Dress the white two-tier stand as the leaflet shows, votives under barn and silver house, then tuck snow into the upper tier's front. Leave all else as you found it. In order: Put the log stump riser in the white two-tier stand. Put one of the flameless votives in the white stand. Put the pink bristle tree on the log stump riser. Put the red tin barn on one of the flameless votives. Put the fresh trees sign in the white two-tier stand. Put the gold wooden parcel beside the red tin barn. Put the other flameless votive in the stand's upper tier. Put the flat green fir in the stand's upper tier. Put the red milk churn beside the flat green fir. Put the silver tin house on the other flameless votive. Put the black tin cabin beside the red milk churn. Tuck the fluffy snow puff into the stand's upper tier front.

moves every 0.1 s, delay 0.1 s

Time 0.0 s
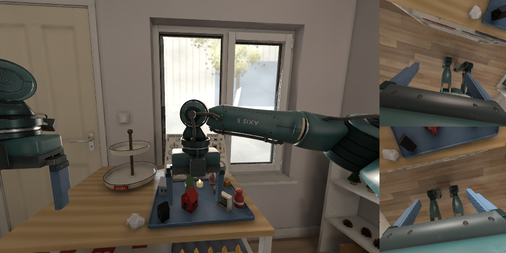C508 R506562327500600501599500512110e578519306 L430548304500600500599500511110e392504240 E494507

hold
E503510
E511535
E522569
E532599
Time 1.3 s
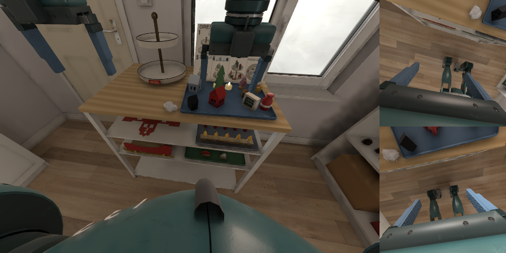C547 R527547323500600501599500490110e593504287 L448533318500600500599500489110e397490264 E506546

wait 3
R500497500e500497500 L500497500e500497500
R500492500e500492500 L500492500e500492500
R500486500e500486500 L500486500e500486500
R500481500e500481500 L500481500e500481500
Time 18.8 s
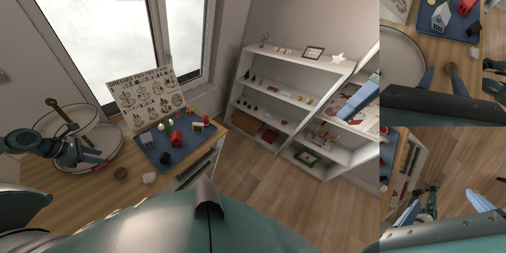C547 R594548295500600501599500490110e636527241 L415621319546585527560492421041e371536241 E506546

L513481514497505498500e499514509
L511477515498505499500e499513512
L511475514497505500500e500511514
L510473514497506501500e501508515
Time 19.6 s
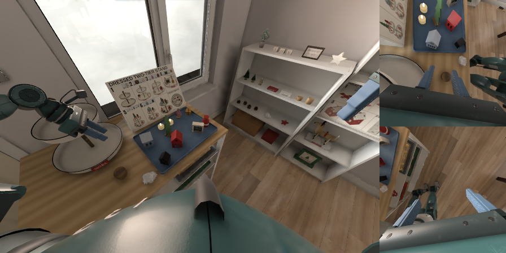C547 R594547295500600501599500490110e636527242 L423598330547587512548486413041e371544252 E506546

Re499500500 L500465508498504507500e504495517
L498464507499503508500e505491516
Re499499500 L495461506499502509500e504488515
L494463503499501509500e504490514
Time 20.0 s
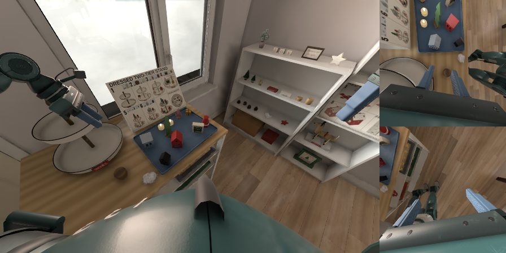C547 R594548295500600501599500490110e636527242 L422584334538592508544490411041e373544259 E506546

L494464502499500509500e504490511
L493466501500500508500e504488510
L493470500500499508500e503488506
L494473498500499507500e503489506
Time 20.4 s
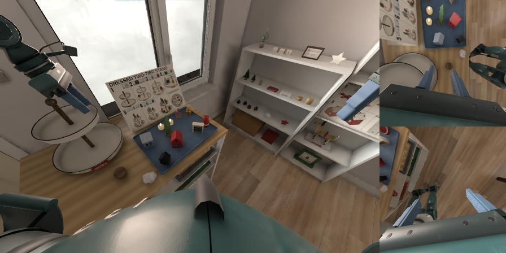C547 R594547295500600501599500490110e636527241 L419568334526596507545495411041e374539264 E506546

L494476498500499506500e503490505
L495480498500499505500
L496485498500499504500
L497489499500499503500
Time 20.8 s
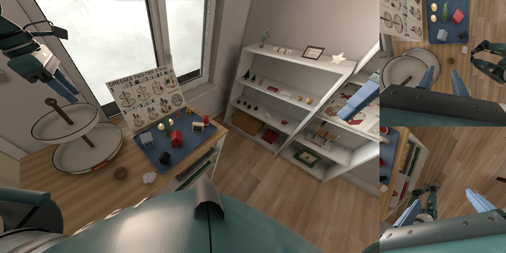C547 R594547295500600501599500490110e636527241 L417559333517598508547499412041e375534267 E506546

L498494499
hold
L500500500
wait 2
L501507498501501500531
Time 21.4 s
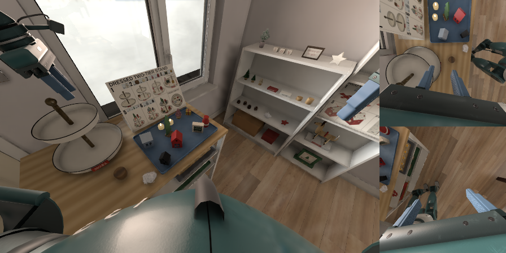C547 R594547295500600501599500490110e636527242 L416556333515598508548500412041e376533267 E506546

L502516496502503499500
L504530492502506496500
L506543489502509494500
L508553486503511493500
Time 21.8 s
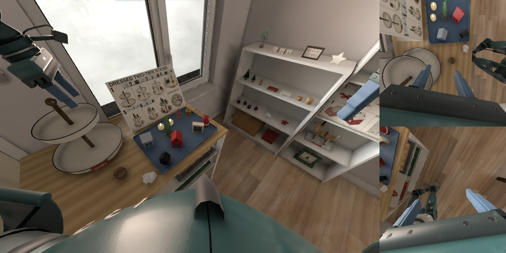C547 R594547295500600501599500490110e636527242 L417563331518598509544500410061e374536264 E506546

L509558484503512493500
L509560483503512493500
L509560484502512492500
L509560484502512492500
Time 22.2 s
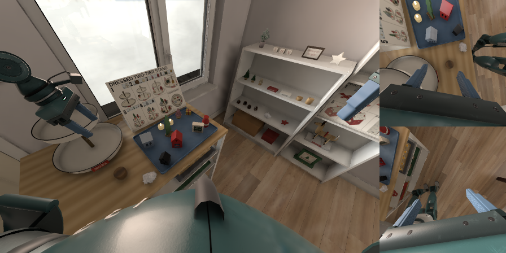C547 R594547295500600501599500490110e636527242 L421588325530595509527500404072e371544253 E506546

L509559483502512492500
L509558483501511492500
L508554484501511493500
L506546487501509494500
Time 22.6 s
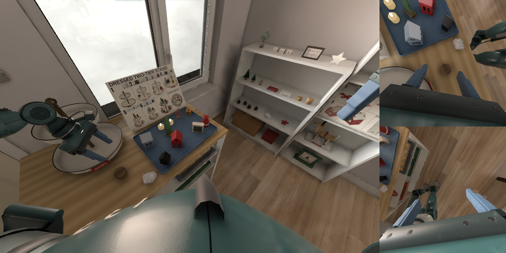C547 R594547295500600501599500490110e636527242 L425614318542590504510500401072e371546249 E506546

L505537489500507495500
L503525493500505497500
L502515495500503499500
L501506498
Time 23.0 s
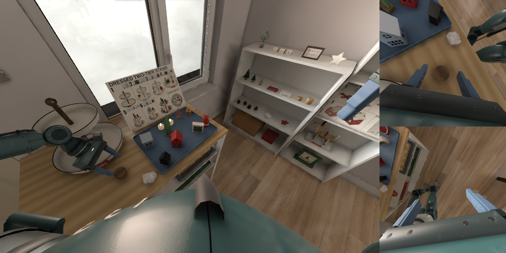C547 R594547295500600501599500490110e636527241 L427630313549587499499500400072e371547254 E506546

hold
hold
L500506499
L500514499500500499500
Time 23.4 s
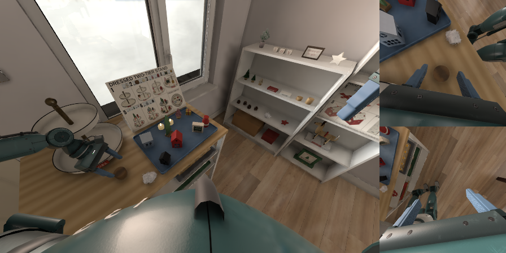C547 R594547295500600501599500490110e636527241 L427632313550587499498500400072e371547254 E506546

L500523498
L500528499
L500527499
L499522499
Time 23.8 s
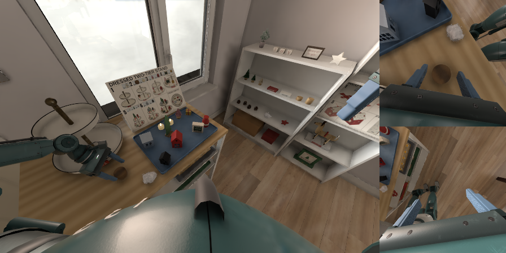C547 R594547295500600501599500490110e636527241 L428640312550586499498500400072e372548259 E506546

L499515499500501500500
L500509500500501500469
hold
hold
